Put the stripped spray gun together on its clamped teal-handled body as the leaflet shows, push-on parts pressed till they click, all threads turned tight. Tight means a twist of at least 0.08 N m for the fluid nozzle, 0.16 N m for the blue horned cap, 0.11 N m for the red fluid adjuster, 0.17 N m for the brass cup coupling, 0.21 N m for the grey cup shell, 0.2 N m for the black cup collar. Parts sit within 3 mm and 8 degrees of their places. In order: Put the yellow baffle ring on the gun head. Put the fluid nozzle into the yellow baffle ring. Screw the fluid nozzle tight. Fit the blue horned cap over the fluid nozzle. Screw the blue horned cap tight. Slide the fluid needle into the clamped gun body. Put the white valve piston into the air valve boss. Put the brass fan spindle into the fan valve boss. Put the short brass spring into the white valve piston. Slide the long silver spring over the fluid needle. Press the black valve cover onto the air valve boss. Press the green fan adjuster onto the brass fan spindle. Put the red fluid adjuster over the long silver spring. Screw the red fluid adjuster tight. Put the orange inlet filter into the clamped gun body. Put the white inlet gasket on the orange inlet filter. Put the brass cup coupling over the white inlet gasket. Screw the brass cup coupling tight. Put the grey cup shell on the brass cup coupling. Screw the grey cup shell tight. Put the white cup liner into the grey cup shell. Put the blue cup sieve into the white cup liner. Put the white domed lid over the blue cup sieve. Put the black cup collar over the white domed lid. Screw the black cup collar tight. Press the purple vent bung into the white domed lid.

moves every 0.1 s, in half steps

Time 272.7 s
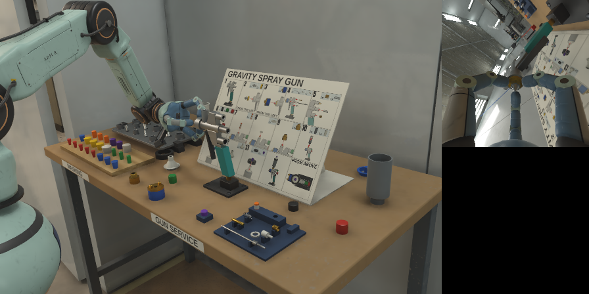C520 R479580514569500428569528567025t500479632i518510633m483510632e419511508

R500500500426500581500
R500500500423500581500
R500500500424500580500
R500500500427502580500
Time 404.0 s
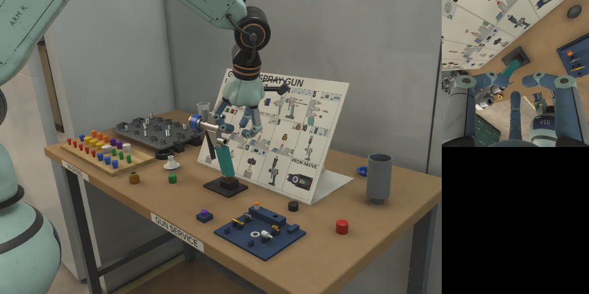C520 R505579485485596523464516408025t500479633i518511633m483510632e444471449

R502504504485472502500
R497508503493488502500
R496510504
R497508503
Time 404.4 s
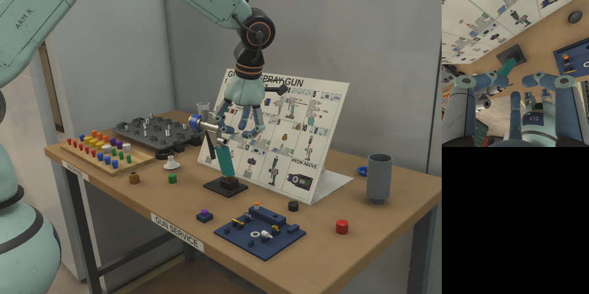C520 R505580486482597517472512405025t500479633i518511633m483510632e445474452

R499504501
hold
hold
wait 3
R491506508
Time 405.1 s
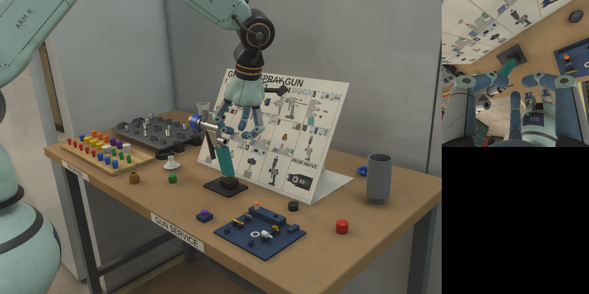C520 R504581486482597517471512405025t500479633i518511633m483510632e446474452

R482510514
R484506515
R488500513
R489498512
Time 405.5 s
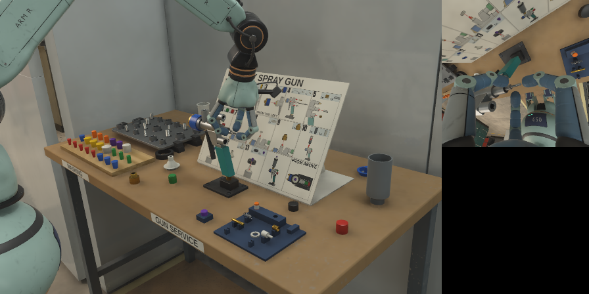C520 R501582489482597517471512405025t500479633i518511633m483510632e444473454

R491498510
R489498512
R489500512
R489500512
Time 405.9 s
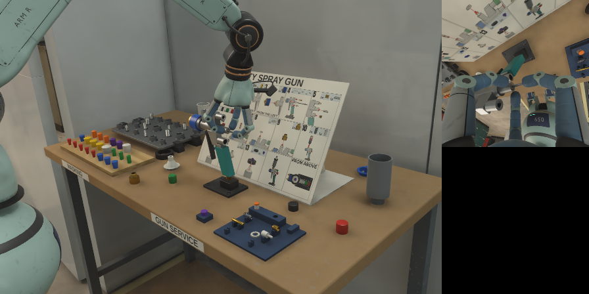C520 R499582492482597517471512405025t500479633i518511633m483510632e443472455

R488500511
R488500511
R489500512
hold
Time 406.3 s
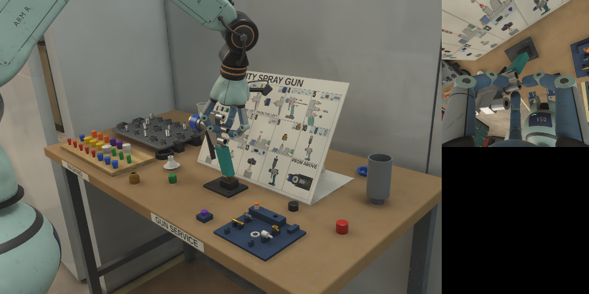C520 R496582494482597517472512405026t500479633i518511633m483510632e441472455

hold
R505500494i500500499m499500500
R509500490
R507500493
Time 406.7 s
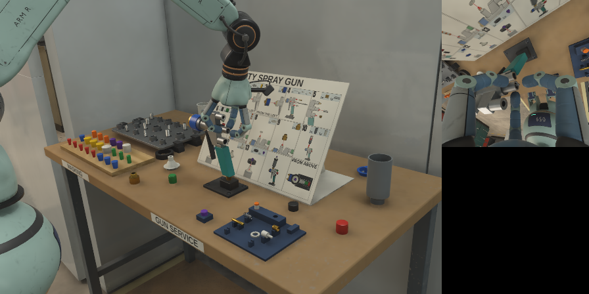C520 R498582493482597518471512405026t500479633i518511632m482510632e442472455

hold
R500500500
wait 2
R512500487
R525500472t500505500i496498500m504498500
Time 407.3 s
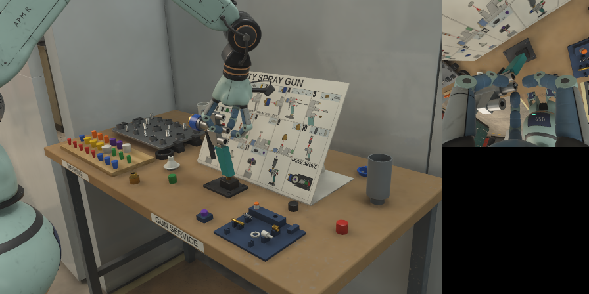C520 R499582492482597517471512405026t500479633i518511632m482510632e443472455

R530502463
R530506457501500499500t500505500i496498500m504498500
R526516437t500500499i499499499m501500499
R521528419t500503498i496497498m504498498
